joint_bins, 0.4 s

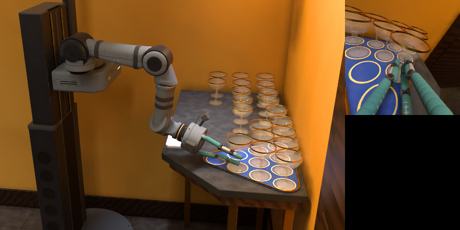R joints 78 -73 86 99 37 -95 149, 674 -237 42, 94 -21 -27, 12 -54 83, 15. Torso joints 817. Base. Camera 672 -1604 801, -15 90 -40, 99 17 1

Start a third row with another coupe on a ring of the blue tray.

127 129 130 125 128 128 128 21 128 128 128 128
